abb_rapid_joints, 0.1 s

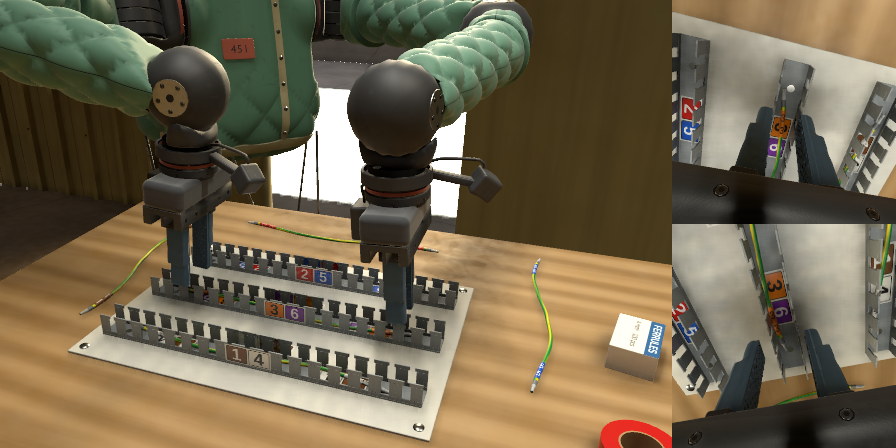R joints 112 56 -119 109 -82 80 8, 732 -351 844, -5 -5 -100, 65 -76 0, 36. L joints 90 1 -92 59 86 -89 -81, 925 -189 844, 5 5 -100, 65 -76 0, 22. Torso joints 522. Camera 1369 -533 1177, -79 47 -40, 51 86 1
T_ROB_R: MoveAbsJ [111.6,56.4,-119.0,108.5,-82.2,80.1,7.9], vmax, fine, tool0;
T_ROB_R: g_MoveTo 36.5;
T_ROB_L: MoveAbsJ [90.2,0.6,-91.5,59.2,86.5,-89.1,-81.1], vmax, fine, tool0;
T_ROB_L: g_MoveTo 21.7;
Set_torso [521.9];

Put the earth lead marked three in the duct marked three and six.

T_ROB_R: g_MoveTo 39.8;
T_ROB_L: g_MoveTo 43.5;
